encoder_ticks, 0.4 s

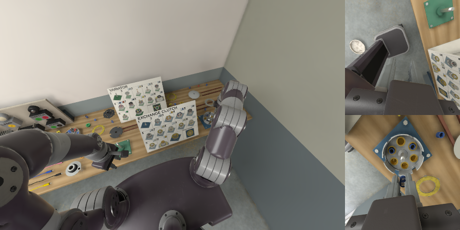R joints 45 57 27 54 1 43 -106, 419 -539 981, 0 2 -100, 87 -49 -1, 14. L joints -4 -17 31 140 0 26 62, 237 176 1158, 0 0 -100, 85 -53 -1, 29. Torso joints 890. Base. Camera 9 -27 1754, 54 -19 -82, -34 -94 0
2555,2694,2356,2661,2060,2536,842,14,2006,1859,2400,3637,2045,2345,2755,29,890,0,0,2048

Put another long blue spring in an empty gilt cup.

2558,2778,2342,2606,2056,2514,854,6,2007,1860,2400,3638,2044,2345,2755,29,890,0,0,2048
